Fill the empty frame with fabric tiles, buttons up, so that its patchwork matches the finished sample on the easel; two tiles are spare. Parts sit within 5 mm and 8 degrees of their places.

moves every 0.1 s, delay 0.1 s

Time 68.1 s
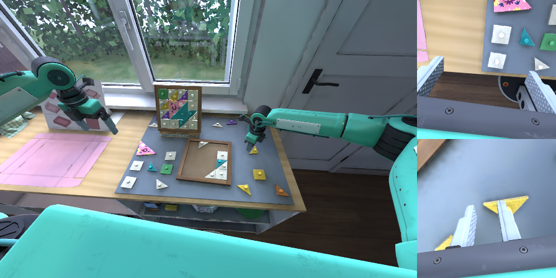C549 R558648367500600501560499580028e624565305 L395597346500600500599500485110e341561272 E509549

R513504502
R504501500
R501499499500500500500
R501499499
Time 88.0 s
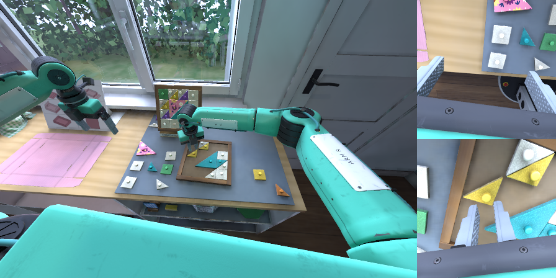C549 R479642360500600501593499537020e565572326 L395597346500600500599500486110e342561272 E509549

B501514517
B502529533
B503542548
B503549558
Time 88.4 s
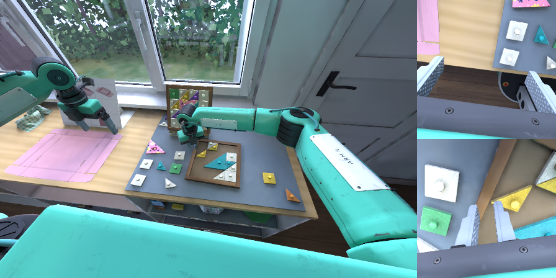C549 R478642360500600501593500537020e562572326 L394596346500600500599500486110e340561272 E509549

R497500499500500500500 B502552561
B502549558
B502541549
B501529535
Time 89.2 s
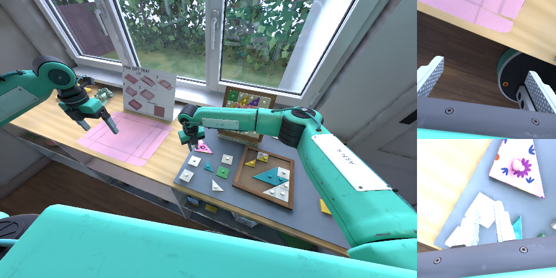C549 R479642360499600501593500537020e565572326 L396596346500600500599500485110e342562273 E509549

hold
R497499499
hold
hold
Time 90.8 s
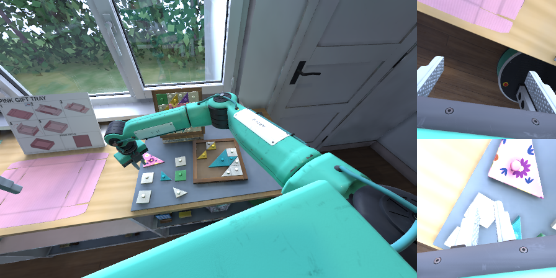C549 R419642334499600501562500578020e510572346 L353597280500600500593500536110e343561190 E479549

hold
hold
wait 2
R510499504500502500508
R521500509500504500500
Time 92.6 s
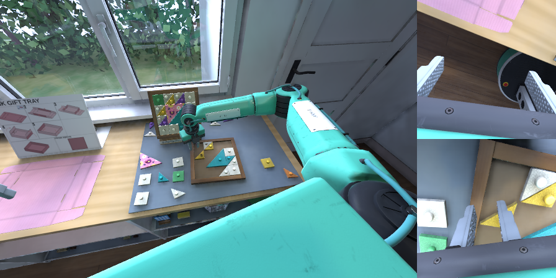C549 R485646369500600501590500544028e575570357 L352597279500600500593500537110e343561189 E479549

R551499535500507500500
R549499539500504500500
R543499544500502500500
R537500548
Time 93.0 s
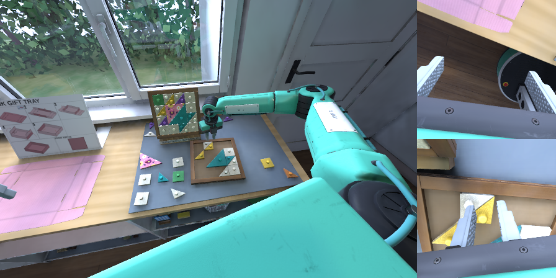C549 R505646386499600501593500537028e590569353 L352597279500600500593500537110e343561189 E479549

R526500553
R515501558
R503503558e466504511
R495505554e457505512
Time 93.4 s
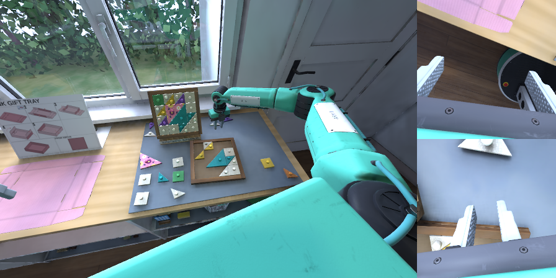C549 R512647410499600500593501536028e584570354 L352597279500600500593500537110e342561189 E479549

R492506541
R493506526
R496503512
hold
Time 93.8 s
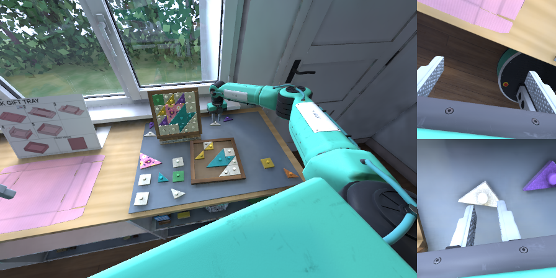C549 R510649423499600500593500537028e572572357 L352597279500600500593500537110e343561188 E479549

hold
hold
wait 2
R500500499
hold
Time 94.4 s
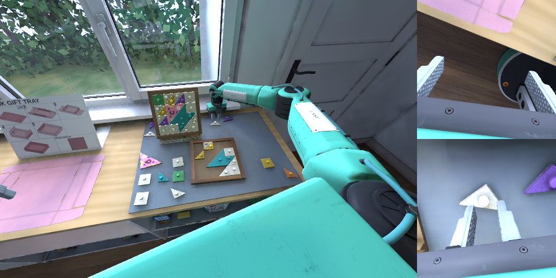C549 R510649423499600501593500537028e572572357 L352597279500600500593500537110e343561188 E479549

hold
hold
R500505501
R499510501
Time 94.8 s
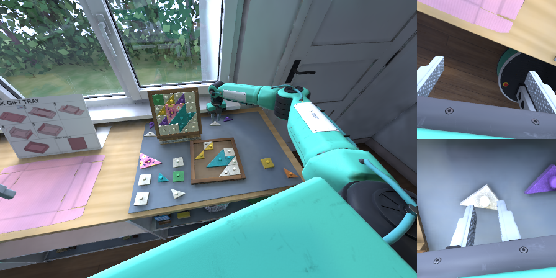C549 R509651424499600501593500537028e571573357 L352597279500600500593500537110e343561188 E479549

R498512501
R499510500
R501507499
R502505499
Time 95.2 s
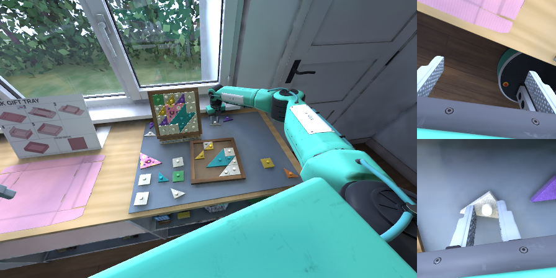C549 R509655424500600501593500537028e569575357 L352597279500600500593500537110e343561188 E479549

hold
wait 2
R501499500
R501498500500500499480
hold
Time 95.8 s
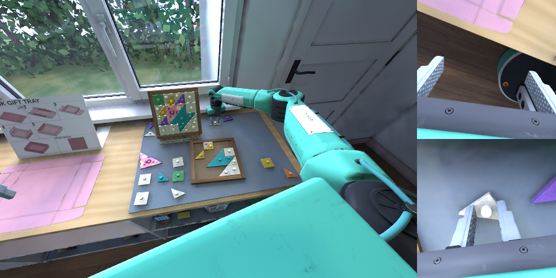C549 R509656424500600501593500537027e569575357 L352597279500600500593500537110e343561188 E479549

hold
hold
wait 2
R501499499500500501504
R501497499
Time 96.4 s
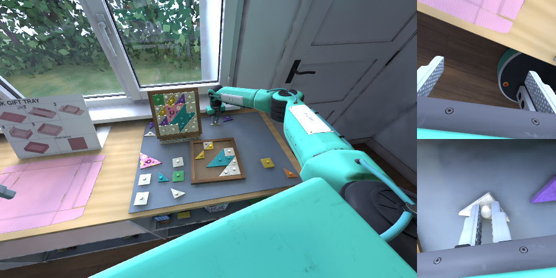C549 R509655424500600501593500537014e569575357 L352597279500600500593500537110e343561188 E479549

R501491499
R502483498
R508478492500495500500
R516477483500489500500
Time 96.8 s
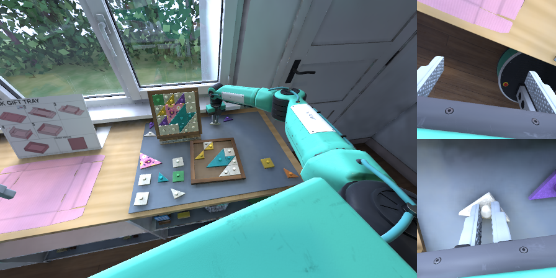C549 R509651424500600501593500537014e573572357 L352597279500600500593500537110e343561188 E479549

R523482467500481500500
R525489452499474500500
R516495442499470500500
R503499437499469500500
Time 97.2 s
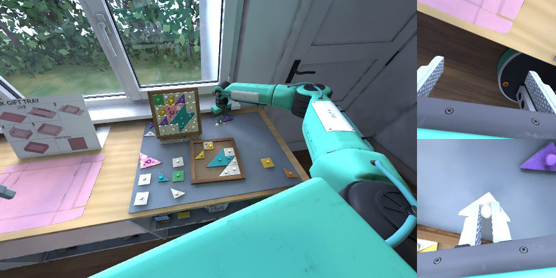C549 R518644408500600502576499565014e593568352 L352597279500600500593500537110e343561188 E479549

R487503439499470499500e512498495
R478505446499471499500e498499501
R477506460499477500500e491501504
R482506475499485500500
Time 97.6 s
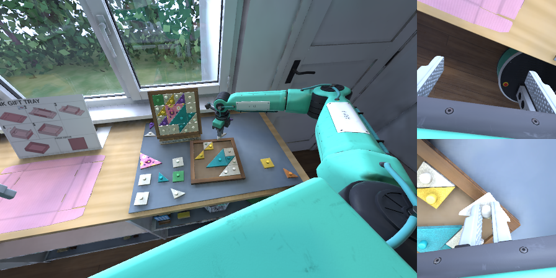C549 R512646384501600502542498591014e596567351 L352597279500600500593500537110e343561189 E479549

R491503488500493500500
hold
R500500499500500501500
hold
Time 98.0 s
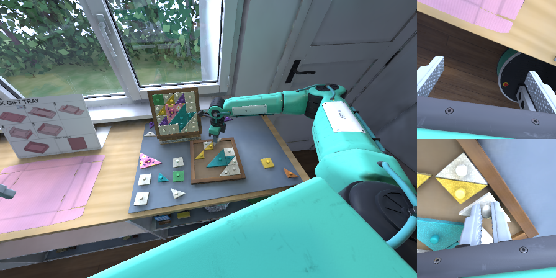C549 R509647379500600502533498594014e594567351 L352597279500600500593500537110e343561189 E479549

R501500499
R501504499
R501508499
R500510499
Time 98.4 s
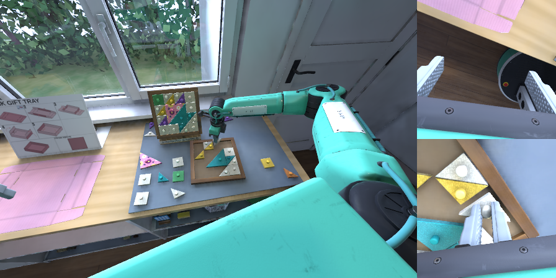C549 R508648379500600502533499594014e594568351 L352597279500600500593500537110e343561189 E479549

R500509500
R500507500
R500505500
R500505500
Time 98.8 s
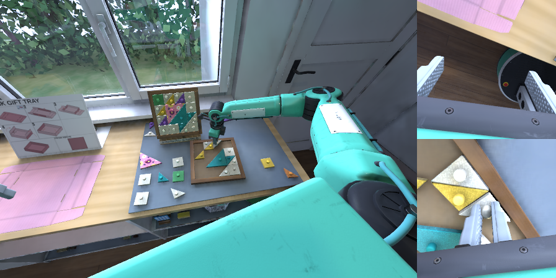C549 R508652379500600501533499594014e593570351 L352597279500600500593500537110e343561189 E479549

R500504500
R500502500
hold
hold
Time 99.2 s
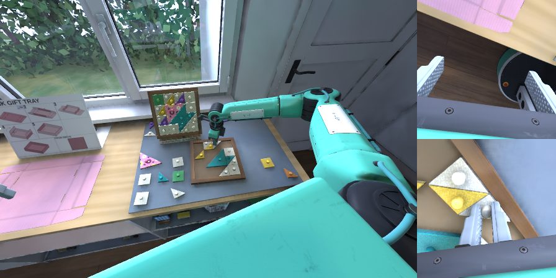C549 R508654380500600501533499594014e592571352 L352597279500600500593500537110e343561189 E479549

R501500500500499500510
R501500500500500500503
R501499499501500500496
hold
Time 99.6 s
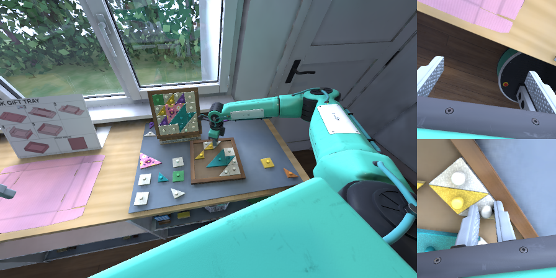C549 R508653380500600501533499595020e592571351 L352597279500600500593500537110e343561189 E479549

R501496499
R500488500
R502482505500497500508
R506481513499490500500
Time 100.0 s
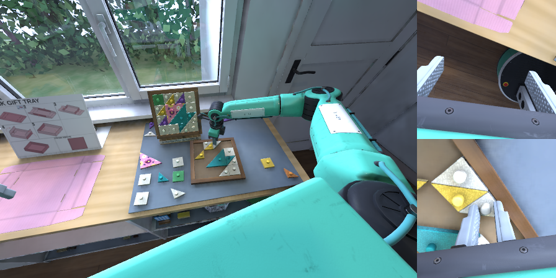C549 R508649380500600502531498595028e593569351 L352597279500600500593500537110e343561189 E479549

R512486526499480500500
R517494540500470501500
R521499549500469501500
R523500554500476500500
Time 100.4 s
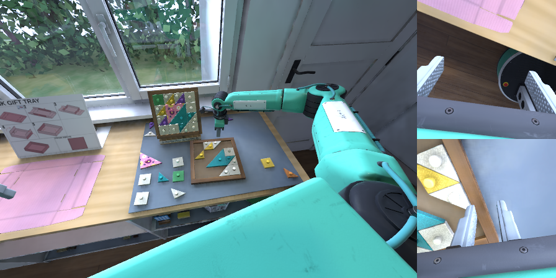C549 R514646397499600501493499600028e593567352 L352597279500600500593500537110e343561189 E479549

R523500555500485500500
R523500555
R523502554
R522504552
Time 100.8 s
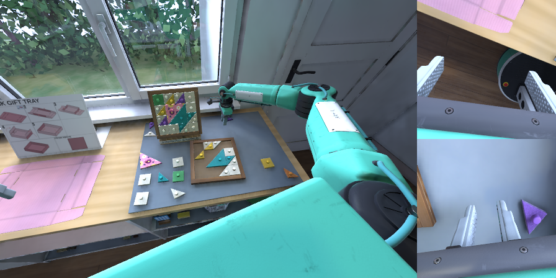C549 R524647421499600500480500598028e586569354 L352596279500600500593500537110e343561189 E479549

R518506544
R513507532
R508506518
R504502507
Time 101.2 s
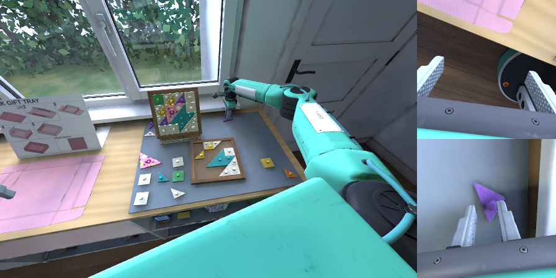C549 R530650435499600500480500598028e575573356 L352597279500600500593500537110e343561188 E479549

hold
hold
hold
R500505499
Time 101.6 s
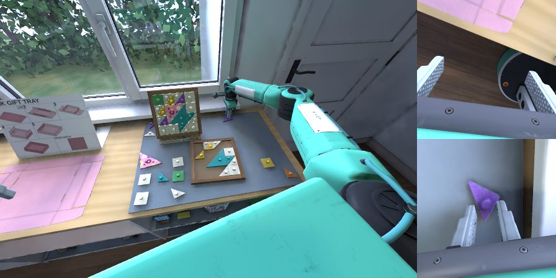C549 R530650436499600500480499598028e575573356 L352596279500600500593500537110e343561188 E479549

R500510499
R501512498
R501510498
R501505499
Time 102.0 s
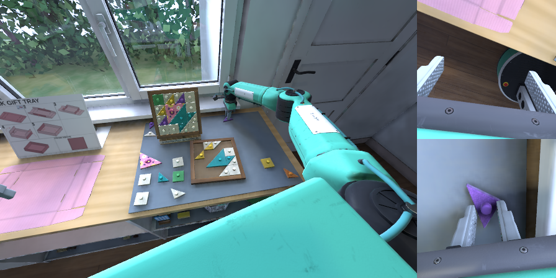C549 R530654436499600500480500598028e574575356 L352597279500600500593500537110e343561188 E479549

hold
R500499499
R500499499500500500481
hold
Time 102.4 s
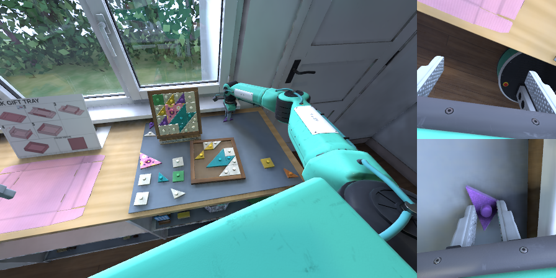C549 R530655436499600500480499598028e573576356 L352596279500600500593500537110e343561188 E479549

hold
hold
hold
hold
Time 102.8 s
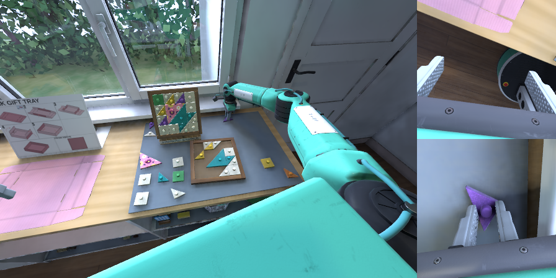C549 R530655436499600500480500598014e573576356 L352596279500600500593500537110e343561188 E479549

hold
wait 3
R501491499
R501483498501501500500
R500477493501507500500
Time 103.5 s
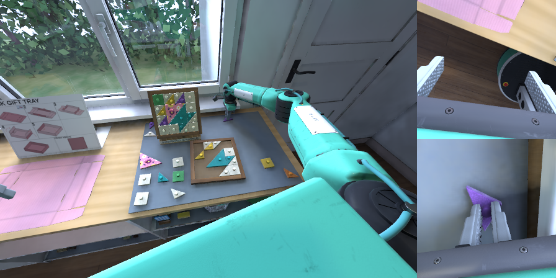C549 R530653436499600501480499598013e575574356 L352597279500600500593500537110e343561188 E479549

R498477486500515500500e513484500
R495482477499527500500
R493490469499537500500
R492496464499542500500
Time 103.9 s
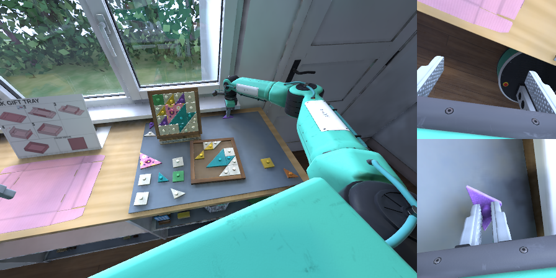C549 R528645428500600501511499599013e584568355 L352597279500600500593500537110e343561188 E479549

R491499462500544500500
R491499462500545500500
R491499463500545501500
R492499463499545501500
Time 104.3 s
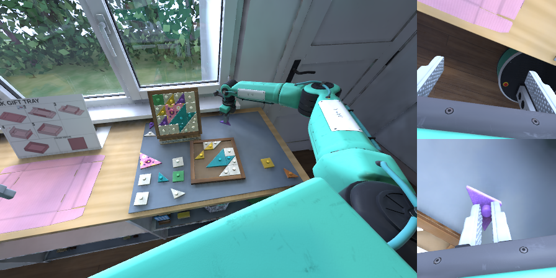C549 R524644413500600501570499572013e593566352 L352597279500600500593500537110e343561188 E479549

R491500463499545500500
R491500463500545500500e508496497
R491500462500545500500
R492500462500545500500
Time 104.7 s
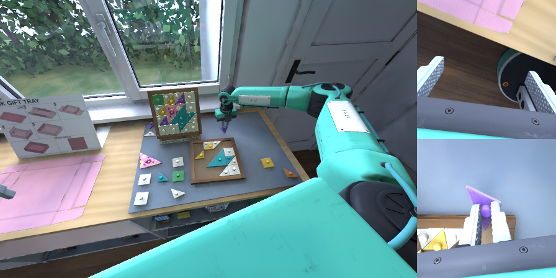C549 R520644397500600501599500513013e598565350 L352596279500600500593500537110e343561189 E479549

R491502463500545500500
R492503465500544501500
R493503467500541501500
R494503474500531500500
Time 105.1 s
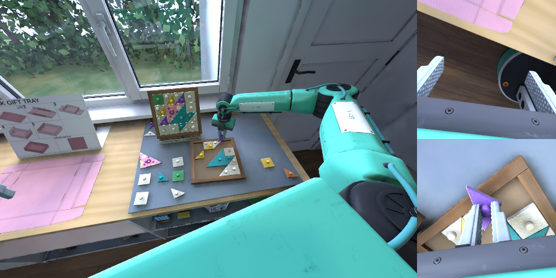C549 R516645381500600502586501449013e601567348 L352596279500600500593500537110e343561189 E479549

R496504482499521500500
R498503490499511500500
hold
hold
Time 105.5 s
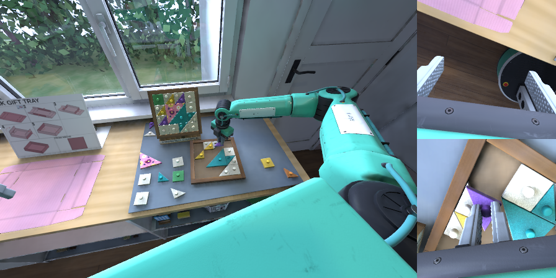C549 R515647375500600501569501428013e601568348 L352596279500600500593500537110e343561189 E479549

hold
R501504500
R501508500500499500500e498501501
R501510500e498501501
R501508500
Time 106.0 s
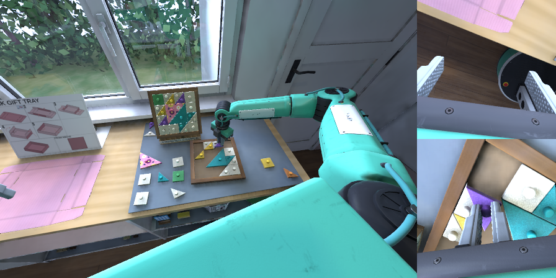C549 R515649375500600501570500429013e600568348 L352596279500600500593500537110e343561189 E479549

R501507499
R500506499
R500505499
R500504499
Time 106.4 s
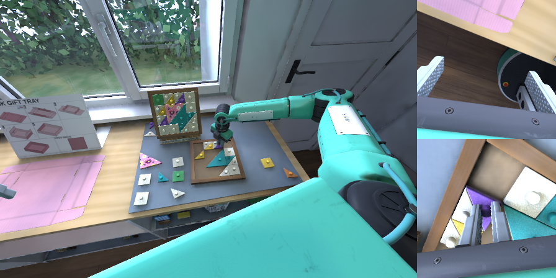C549 R514653375500600501570500429013e599570349 L352597279500600500593500537110e343561189 E479549

R501502500
hold
hold
R501501500500500500510
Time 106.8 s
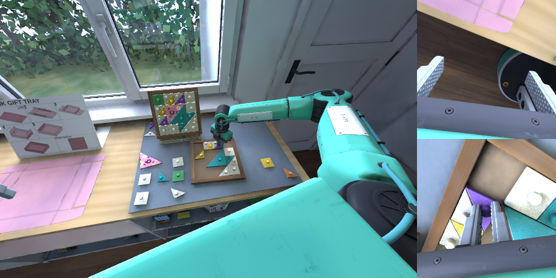C549 R514653375500600501570501429013e599570349 L352597279500600500593500537110e343561189 E479549

R501500500500500500507
hold
R501497499
R501491499
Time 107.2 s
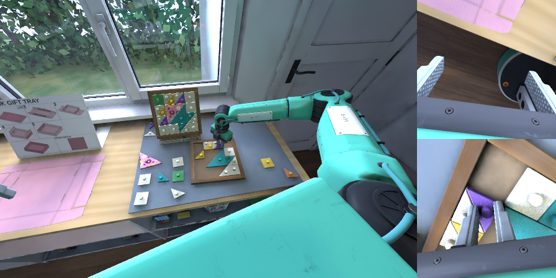C549 R514653375500600501570500429020e599570348 L352597279500600500593500537110e343561189 E479549

R502485499500500500540
R507483497
R515484495
R526483492
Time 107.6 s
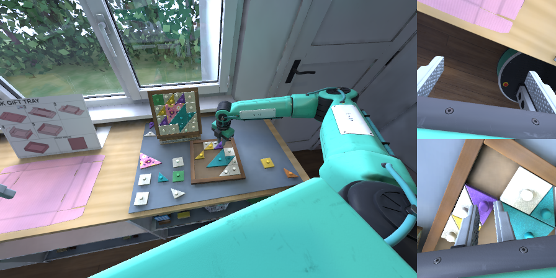C549 R518647374500600501570501429020e603567347 L352597279500600500593500537110e343561189 E479549

R535481489
R540473488
R541464488
R541460487e536483471
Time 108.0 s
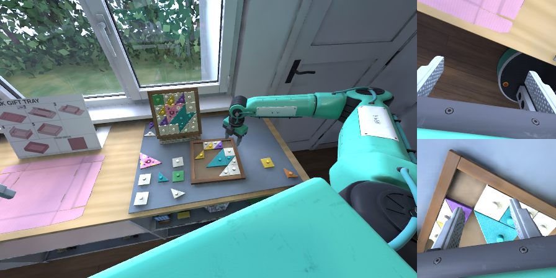C549 R533635369500600501570501429060e619562337 L352596279500600500593500537110e342561189 E479549

R541460487e535484469
R542459487499500500500
R542459487
R540460488
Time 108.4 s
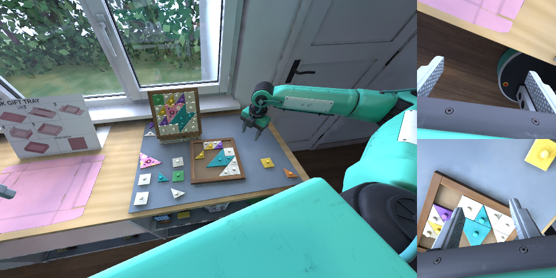C549 R551618364500600501570501429060e634557321 L352597279500600500593500537110e342561189 E479549

R537464489
R529472491
R520481494
R510490497
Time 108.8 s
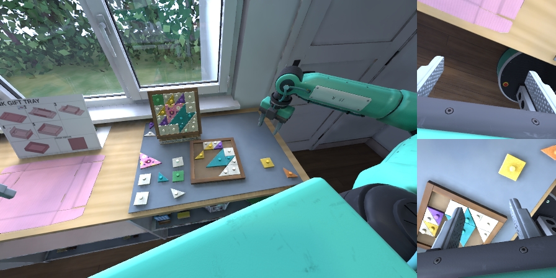C549 R564606361500600501570501429060e642556310 L352596280500600500593500537110e342561189 E479549

R503496499
hold
hold
B500500499
B500503492
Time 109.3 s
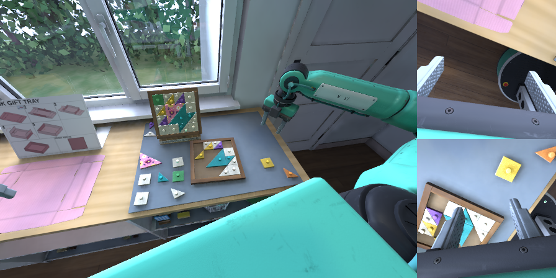C549 R565605360500600500570500429060e643556309 L352597280500600500593500537110e342561189 E479549

B500508479
B501514464
B502519452
B502522441
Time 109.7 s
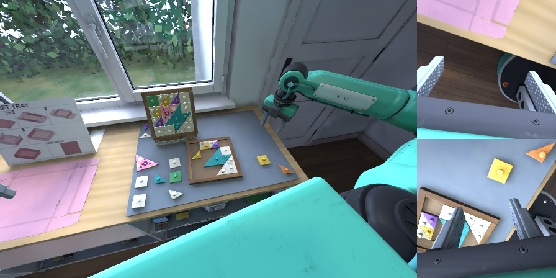C549 R564605360500600500570500429060e643556306 L352596280500600500593500537110e340561192 E479549

B502525434
B503526430
B503526429
B502525431
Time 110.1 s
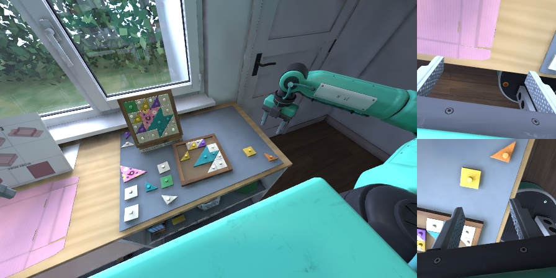C549 R565605360500600501570500429060e643556305 L352596280500600500593500537110e340561193 E479549

B502523438
B502520448
B501515460
B501509474
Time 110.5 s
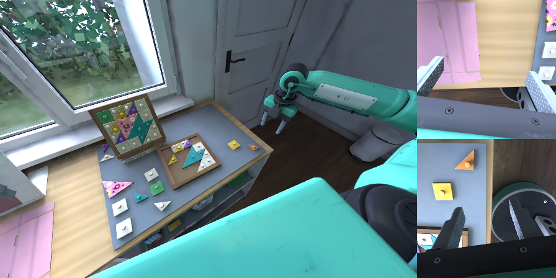C549 R565605360500600501570500429060e643556307 L352597280500600500593500537110e341561191 E479549

B500504489
hold
hold
hold
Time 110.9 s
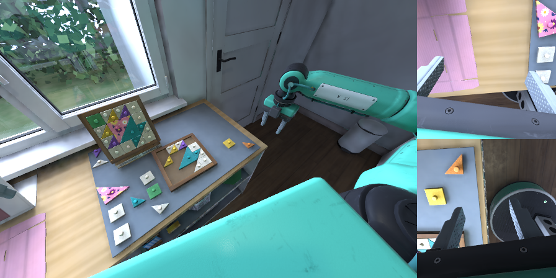C549 R565605360500600501570500429060e642556309 L352596280500600500593500537110e342561189 E479549

hold
E502500
E518500
E543500
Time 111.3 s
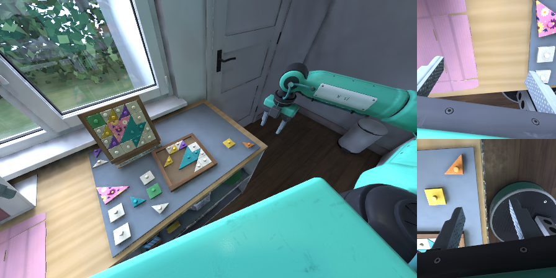C549 R565605360500600500570500428060e643556308 L352597280500600500593500536110e342561190 E479549

E566500
E570500
E553500
hold
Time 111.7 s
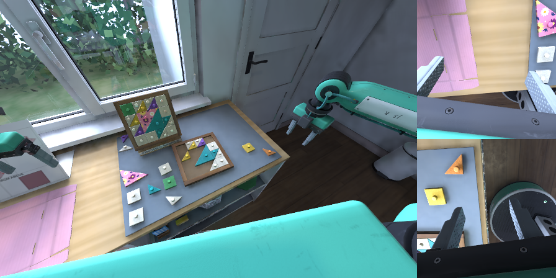C549 R595605339500600500549500413060e657556270 L369597316500600500599500512110e336561231 E494549

hold
hold
hold
hold
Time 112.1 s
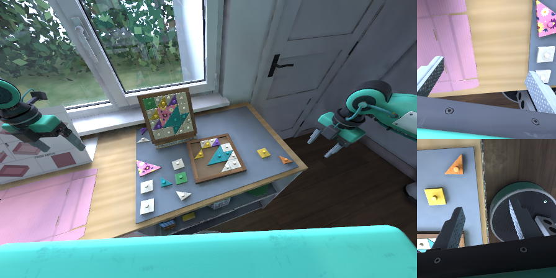C549 R602605332500600500543500410060e659556259 L375597324500600500600500505110e337561242 E498549

hold
L507506498500501500460
L516515497500503500460
L527527496500505500460
L536536495500506500460
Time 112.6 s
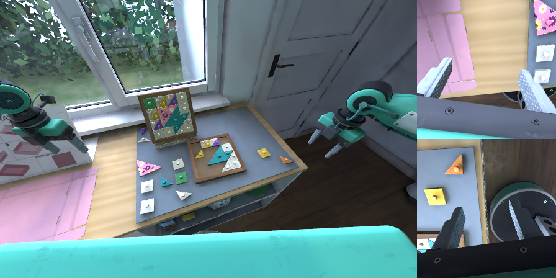C549 R602605332500600500543500410060e659556259 L381603324500600500600500501070e337563244 E498549

L541542494500506500460
L542543494500507500479
L543544494500507500500
L543544494501507500500
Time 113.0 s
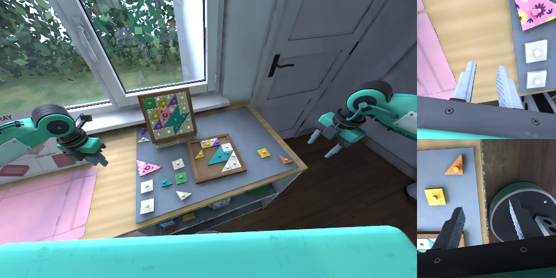C549 R602605332500600500543500410060e659556259 L399622322500600500600500491028e339573252 E498549

L543544493501507499500
L543543493500507499500
L541542494500507500500
L538539495500507500500
